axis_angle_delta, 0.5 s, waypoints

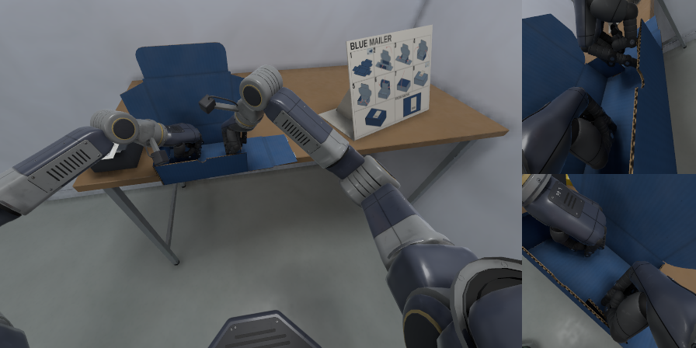R 547 15 844, -25 16 -95, 92 33 -19, 0, tips 21 44 80, 17 48 125, 6 44 74, -10 40 66, -22 38 60. L 599 120 815, 22 -8 -97, -55 82 -19, 0, tips 21 -44 81, 17 -49 125, 6 -44 74, -10 -40 66, -22 -38 60. Base. Head -8 48. Camera 108 -10 1241, 67 -10 -74, -14 -99 0

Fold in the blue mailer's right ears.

right position: 0.0 0.0 -0.2; rotation: -0.92 0.36 0.14 1.3; thumb: 0.0 0.0 0.0; index: 0.0 0.0 0.0; middle: 0.0 0.0 0.0; ring: 0.0 0.0 0.0; little: 0.0 0.0 0.1
left position: 0.0 0.1 -1.4; rotation: 0.66 0.74 -0.09 1.2; thumb: 0.0 0.0 0.0; index: -0.2 -1.3 0.2; middle: 0.0 0.0 0.0; ring: 0.0 0.0 0.0; little: 0.0 0.0 0.0
base: 0.0 0.0 0.0
head: 0.1 0.0
